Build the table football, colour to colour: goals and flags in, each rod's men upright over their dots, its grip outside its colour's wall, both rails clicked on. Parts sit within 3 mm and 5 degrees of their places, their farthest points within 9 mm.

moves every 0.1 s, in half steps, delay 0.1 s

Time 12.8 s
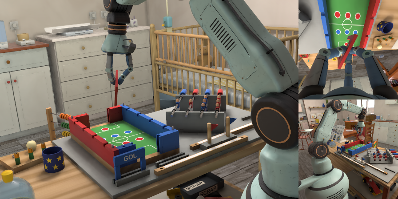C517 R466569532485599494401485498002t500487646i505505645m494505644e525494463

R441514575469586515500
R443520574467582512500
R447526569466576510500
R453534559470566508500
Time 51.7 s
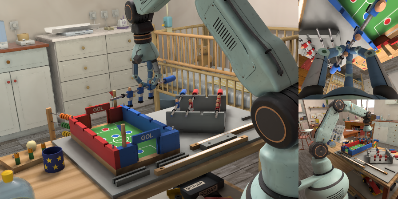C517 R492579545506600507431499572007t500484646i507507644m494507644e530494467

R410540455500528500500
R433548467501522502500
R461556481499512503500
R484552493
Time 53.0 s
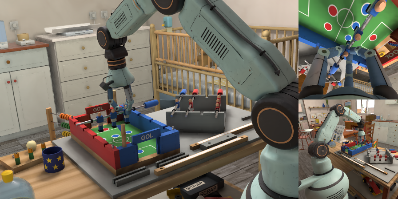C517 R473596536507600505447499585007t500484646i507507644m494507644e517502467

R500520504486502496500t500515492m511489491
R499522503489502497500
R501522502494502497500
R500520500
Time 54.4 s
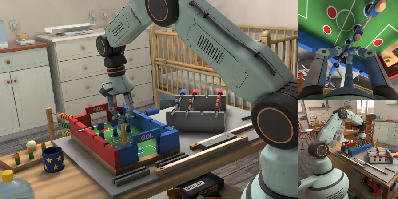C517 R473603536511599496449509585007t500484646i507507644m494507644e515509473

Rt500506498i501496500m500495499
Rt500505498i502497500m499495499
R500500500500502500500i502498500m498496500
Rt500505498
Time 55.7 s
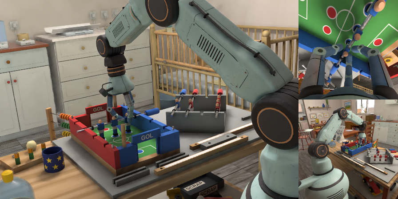C517 R473603536511599495450509586028t500474646i517512645m484511645e515509473

hold
Ri502501501
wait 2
R500484500t500506500i496497500m504498500
R504466500502502499500
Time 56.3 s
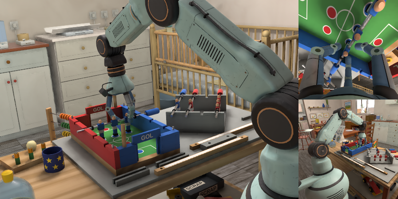C517 R473603536511599495450510586039t500472647i524514647m477514646e515508473

R523452508504516500500t500505500m504497500
R547446517505536502500t500503499i495497499m504497499
R572456526507556501500t500501500i499500500m500499500
R592472533511570499500m500500501
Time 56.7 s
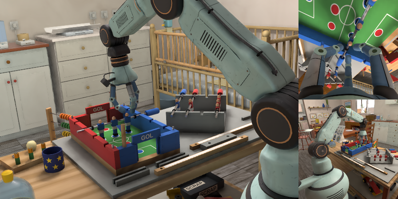C517 R480592539509600497466506594027t500478646i518510646m481511646e521502471

R600482538512576500500m500501500
R599488536513576502500
R603490536513578502500
R601492537510578501500
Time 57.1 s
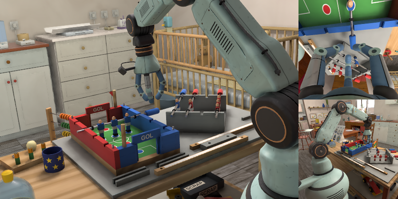C517 R502589547507600500523498597028t500478647i519511646m481511646e531496472

R601496537508578502500
R601498537509578504500
R601496537511578503500
R601498537509578504500
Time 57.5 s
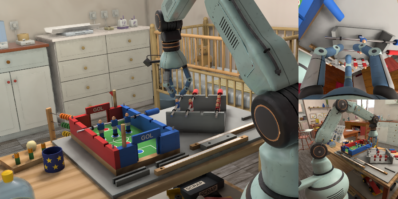C517 R521588555505600503568495573028t500478647i519511646m482511646e538494474

R600500538510578506500
R597502537508576507500
R591502536507572505500
R582504532507564505500
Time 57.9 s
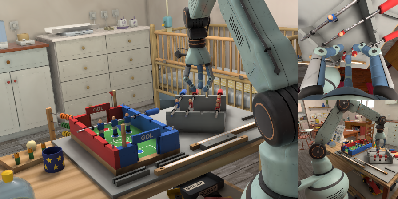C517 R546587564502600507599497515028t500478647i519511646m482511646e550494480

R569506525505552504500
R555508520505540504500
R532514512504524502500
R511518503500510500500
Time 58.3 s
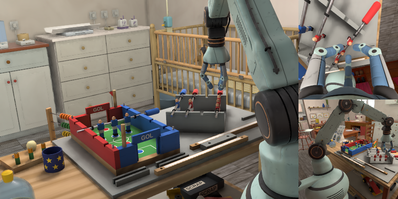C517 R559589569501600509598500481028t500478647i519511646m482511646e555495482

hold
R498504501
R500500500
hold
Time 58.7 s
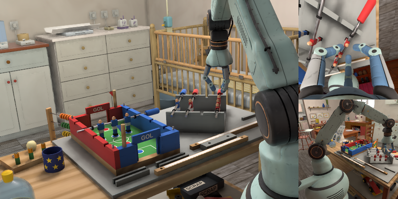C517 R560591570502600509597500477028t500478647i519511646m482511646e556496484

R500502500
R498514501
R498530501
R500542500
R500546500
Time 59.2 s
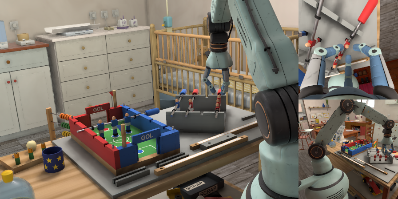C517 R560594570502600509597500477028t500478647i519511646m482511646e555496485

R500534500
R500522500
R499510498
hold
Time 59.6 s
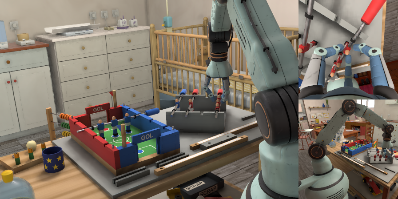C517 R560602570502600509597500477028t500478647i519511646m482511646e555499487

R500500500
hold
Rt500505500i496497500m503498500
hold
Rt500505500i496497500
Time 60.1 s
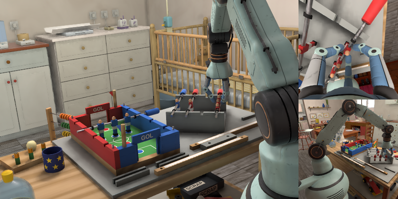C517 R560602570502600509597500477022t500481647i517509647m483510646e555499488

Rt500505500i496498500m503498500
Rt500505500i496498500m503498501
Rt500501500i499500500m503498501
Rt500502499i499499499m500499500
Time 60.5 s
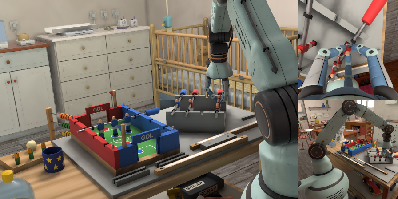C517 R560602570502600509597500477017t500485647i514509647m485509647e555499487

Rt500507496i491494495m507496495
Rt500514493i484490491m514492491
Rt500512494i486491492m513492492
R500496500m511492494
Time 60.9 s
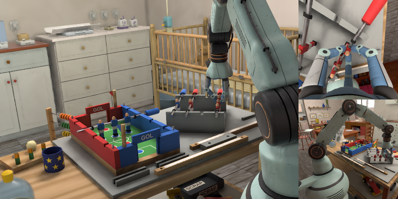C517 R560602570502600509597500477013t500485647i512508646m489508645e555499488

R500482500
R497464499
R486440492500492500500i492492495
R471422482499478498500t500513494i492491494m508492495
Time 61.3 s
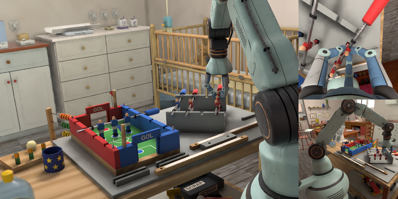C517 R559595569502600509598500479009t500485647i508508644m492508644e555496484

R444426465497460499500t500514493i490490493m509491493
R420444449495446498500t500516492i489489492m511490492
R409460441495436498500i488489491m512490491
R406470440495434498500m511490492
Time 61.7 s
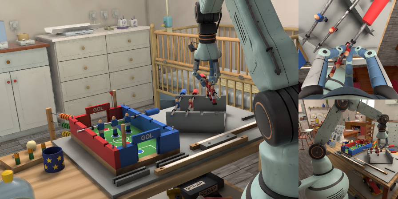C517 R546583561501600508599499511008t500485647i507508644m493508644e551491476

R405478439496434500500
R405484439496432500500
R404488437496432500500t500517492i490488492
R405492439497434502500
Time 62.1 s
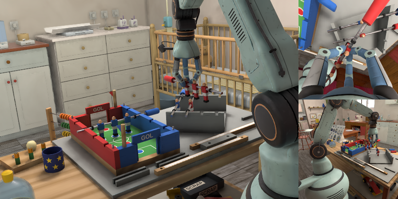C517 R522578545498600505577498563008t500486647i506508644m493508643e542486462

R404496440497432502500
R401496439497430502500
R403500438498432504500t500516491i488489491
R405504439498434504500
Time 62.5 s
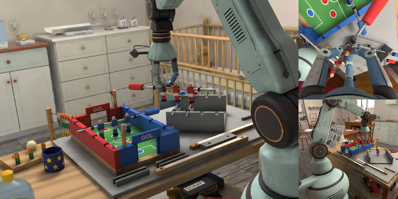C517 R501577531496600502536500593008t500486647i506508644m493508643e536485455

R405508439498432504500
R404510440498432505500
R404516440498432505500
R406522440500434504500
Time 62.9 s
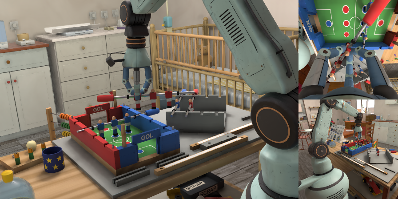C517 R480580517494600498485501599008t500486647i506508644m493508644e530486451

R414530445501440506500
R426538455501448506500
R451546470500466504500
R474552483499482503500
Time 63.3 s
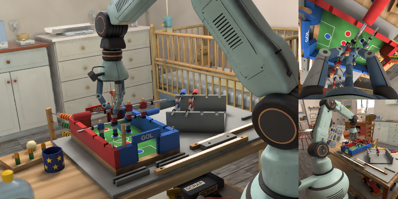C517 R465586507492600497451499587007t500486647i506508644m493508644e525489449

R492542493498492501500
R499530498
R501516502
R501506502
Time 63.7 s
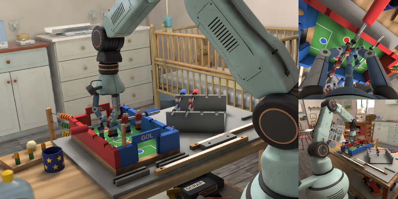C517 R463595506492600496446499584007t500486647i506508644m493508644e521492452

R500502500
hold
hold
hold
R500504500495500496500
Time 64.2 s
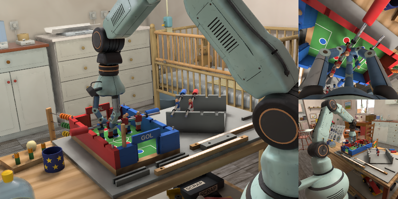C517 R463595506491600496446499584007t500486647i506508644m493508644e520492452

R500512500492500491500
R498520501491500489500
R497522499492498491500
R499522498
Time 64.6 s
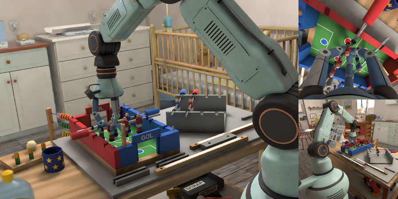C517 R463599506499599490446508584007t500486647i506508644m493508644e517496455

R500520500499500498500
R500514500
R500508500
hold
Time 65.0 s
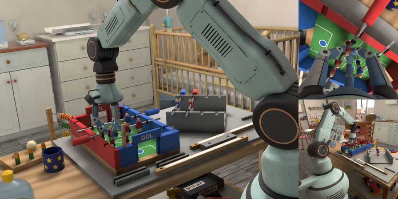C517 R463602506499599489446509584007t500486647i506508644m493508644e515498456

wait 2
R500500500t500512494i493490494m507492495
R499502498498500501500t500509496i496492496m504493497
Rt500508496i498493497m502495498
R500500500t500507497i499494498m501496499
Rt500506497i500494499m500496499
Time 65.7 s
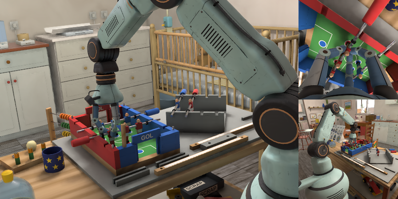C517 R463603506499599489446509584008t500485647i507509644m493508644e515498457

Rt500505498m499497500
Ri501495500
Rt500505498m498497500
Rt500504499i501497500m499498500
Rt500501500i500499500m500499500
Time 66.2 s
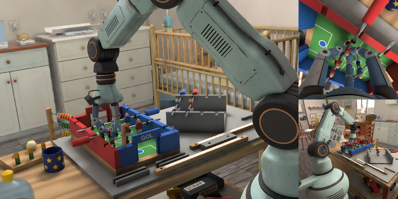C517 R463602506499599489446509584010t500485647i508509645m492509644e515498457

Rt500499500i501500500m499500500
Rt500497500i503501500m497502500
Rt500495499i505502500m495502500
Rt500487499i516506501m484506501
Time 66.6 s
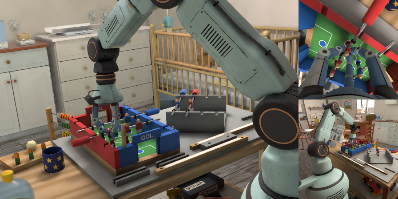C517 R463602506499599489446509584012t500483648i508509645m492509644e515498457

Rt500490499i518506501m485505502
Ri512503502m490503502
Ri505501501
hold
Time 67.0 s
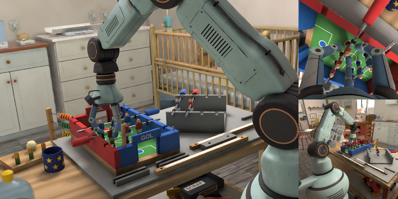C517 R463603506499599488446509584039t500472646i524515646m477514646e515498457

Rm499500500
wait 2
R500484500t500504500i496497500m503497500
R504466502500502500500m503498500
R518450515501516497500t500504500m503498500
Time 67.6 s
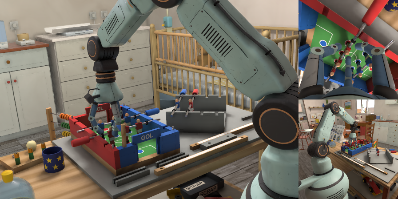C517 R463600506499599489446509584037t500474646i523513647m477513646e516497456

R537446529500536496500t500501500i499500500m501500500
R560456549501556493500t500503499i496498499m503498499
R574472562501570493500t500502500i498499500m502499500
R581484567501578493500t500502499i497498499m503498499
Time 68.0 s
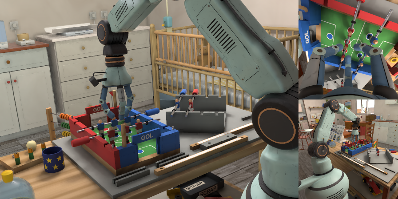C517 R473590514499599489475510596030t500477646i520512646m480512646e521494457

R580490565501580493500t500502500i497498499
R583492566501580490500t500501500i499499500m501500500
R581494567501578490500t500501500i498499500m502499500
R581494567500580491500t500498501i502501501m498501501
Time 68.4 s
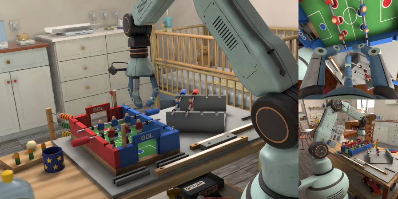C517 R493588530498599490541510590026t500479646i517510646m482511646e530492464

R581496567501580493500t500499501m499500501
R582498568501580493500
R581498567501578493500
R580500565500578491500
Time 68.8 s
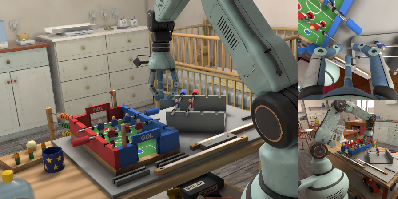C517 R510587545497599491586508551028t500478647i519511646m481511647e536494473

R580502565500578491500
R577504562501574493500
R567504554502566495500
R556506546502556495500
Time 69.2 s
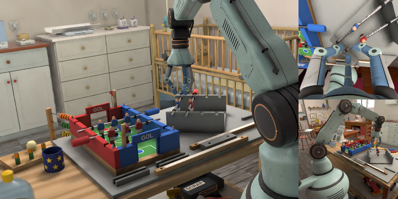C517 R525588557497600491600504504028t500478647i519511646m481511647e541497480

R543508535500542496500
R524514518501524497500
R509518508
R501512502502502499500
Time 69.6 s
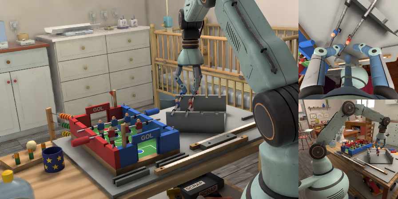C517 R533590564497600492597501477028t500478647i519511646m481511647e546501486

hold
hold
hold
R498514501497500490500
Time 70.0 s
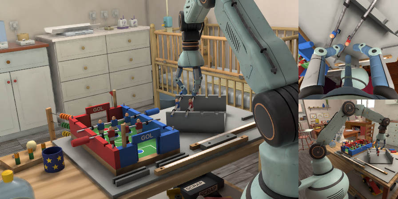C517 R533591564497600493597501477028t500478647i519511646m481511647e546501487

R496528500494500481500
R496542500495500482500
R498546501499500489500
R500536500500500496500
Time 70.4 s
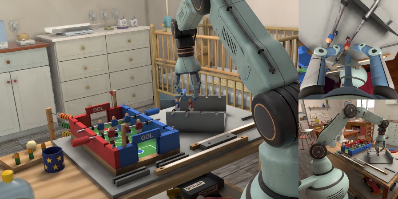C517 R533598564508599489597490477028t500478647i519511646m481511647e542505490

R500522500
R500512500
hold
hold
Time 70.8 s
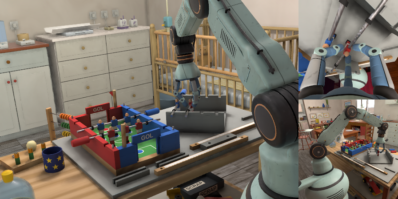C517 R533602564509599489597489477028t500478647i519511646m481511647e541507491

hold
Rt500509501i493496500m507496500
hold
Rt500511500
Rt500510499i496498500m504498500
Rt500514497i494496499m507496499
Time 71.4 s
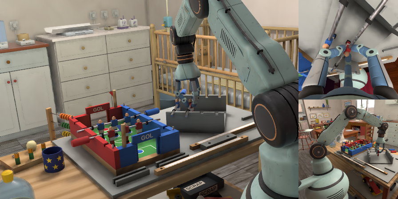C517 R533602564509599489597489477017t500485648i514509647m485509647e541507491

Rt500516494i492494497m509494497
Rt500520490i490491496m511492495
R502502499t500523487i489489494m512489493
Rt500523486i489487492m511487492
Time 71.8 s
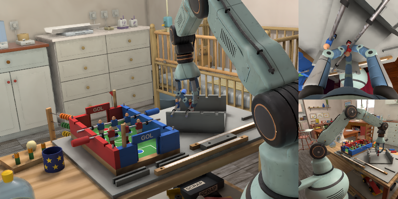C517 R532602564509599490597489477014t500488649i514510649m486510649e541507491

Ri490486493m510486493
hold
hold
R502482499
R497458499499498498500
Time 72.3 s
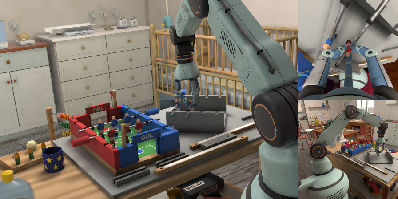C517 R532602564509599489597489477014t500488649i514509648m486510648e541507491

R486428496498488501500
R469408494499474503500
R445408488499454507500
R420420481497434511500
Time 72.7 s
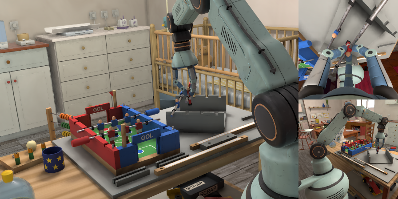C517 R529588563509599490599490487014t500489648i514510649m486510648e541503487

R408440479495422512500
R403458479497416511500
R402472477497414511500
R398480475497414511500
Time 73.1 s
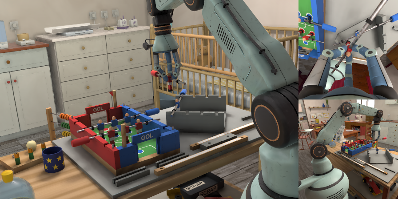C517 R507573558506600493587498549014t500489648i514510649m486510648e533502481

R399490477500414512500
R399498477500412512500
R399506477500410509500
R399514477500412509500
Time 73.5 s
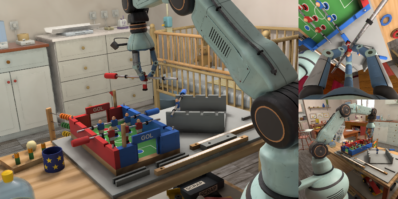C517 R485572552503600495539503592014t500489648i514510649m486510648e524506479

R397524476500412509500
R401536476502414508500
R413550480502424508500
R426562482502434508500
